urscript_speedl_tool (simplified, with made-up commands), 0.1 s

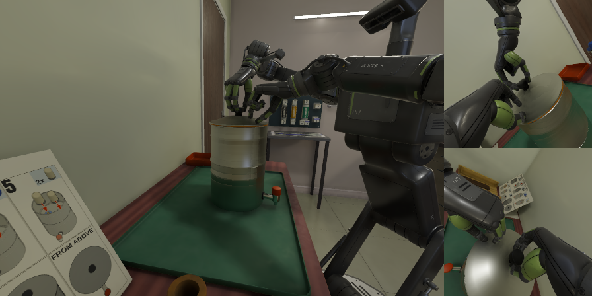R 61 20 683, 0 100 0, -74 0 -67, 29, tips 15 25 124, 24 68 124, 6 71 124, -10 41 57, -21 41 52. L 103 45 620, -42 86 28, 72 50 -48, 4, tips 15 -33 124, 16 -60 125, 6 -44 75, -10 -40 66, -22 -39 60. Base. Camera 359, 0 23 97, 100 -1 0

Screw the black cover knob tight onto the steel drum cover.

right: speedl(in_tool([0.009, 0.007, -0.001, -0.01, 0.06, 1.62]), a=5)
right: rq_move(217)
right: set_thumb([0.000, 0.000, 0.000])
right: set_index([0.000, 0.000, 0.000])
right: set_middle([0.000, 0.000, 0.000])
right: set_ring([0.000, 0.000, 0.000])
right: set_little([0.000, 0.000, 0.000])
left: speedl(in_tool([-0.003, 0.002, -0.002, 0.00, 0.00, 0.00]), a=5)
left: rq_move(228)
left: set_thumb([0.000, 0.000, 0.000])
left: set_index([0.000, 0.000, 0.000])
left: set_middle([0.000, 0.000, 0.000])
left: set_ring([0.000, 0.000, 0.000])
left: set_little([0.000, 0.000, 0.000])
set_base([0.000, 0.000, 0.00])
